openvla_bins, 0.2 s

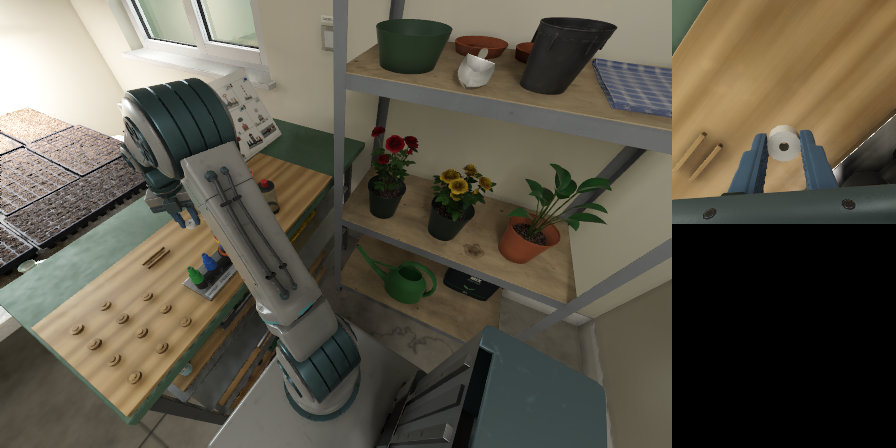R -421 -7 724, 0 67 75, 95 -24 21, 28. Base. Camera 1458, 0 -67 -75

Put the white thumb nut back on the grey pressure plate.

132 105 100 128 130 131 0 128 128 128
